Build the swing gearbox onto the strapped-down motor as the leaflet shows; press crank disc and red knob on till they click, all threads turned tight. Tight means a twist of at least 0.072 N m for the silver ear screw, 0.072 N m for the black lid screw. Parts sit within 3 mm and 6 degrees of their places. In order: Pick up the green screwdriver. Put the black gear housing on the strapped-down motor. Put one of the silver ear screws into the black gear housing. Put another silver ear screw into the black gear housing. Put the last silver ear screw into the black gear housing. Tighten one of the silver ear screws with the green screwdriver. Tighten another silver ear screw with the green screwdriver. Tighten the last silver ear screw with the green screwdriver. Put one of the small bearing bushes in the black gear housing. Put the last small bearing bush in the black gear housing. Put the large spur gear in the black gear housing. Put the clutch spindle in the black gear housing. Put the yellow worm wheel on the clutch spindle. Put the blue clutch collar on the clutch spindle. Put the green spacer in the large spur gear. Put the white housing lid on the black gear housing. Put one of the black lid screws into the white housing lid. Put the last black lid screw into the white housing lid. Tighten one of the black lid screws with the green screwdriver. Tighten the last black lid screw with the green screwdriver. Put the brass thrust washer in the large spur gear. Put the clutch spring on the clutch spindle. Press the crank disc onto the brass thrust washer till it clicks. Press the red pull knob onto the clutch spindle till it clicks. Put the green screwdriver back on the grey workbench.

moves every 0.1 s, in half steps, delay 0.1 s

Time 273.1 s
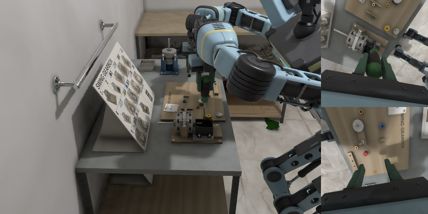C531 R536654578500600500400500509052e586606637 L537637506500600500599500515033e554591431

L497506500500618500500
L497506500500616500500
L497506500500618500500e493522505
L498508501500618500500
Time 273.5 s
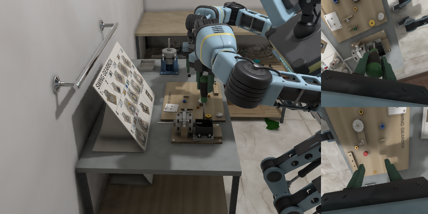C531 R536654578500600500400500509052e586606637 L537637506500600500575500434033e553596431

L500508500500616500500e497512502
L500508500500616500500
L497508500500618500500
L497502500500588500500
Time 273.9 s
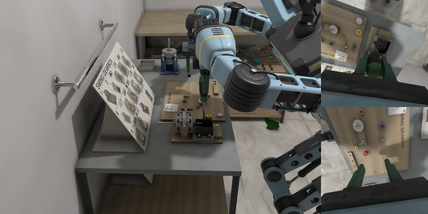C531 R536654578500600500400500509052e586606637 L537637506500600500488500401033e552599431

L497494500500542500500
L500492500500482500500
L500494500498424501500
L500498500498394501500
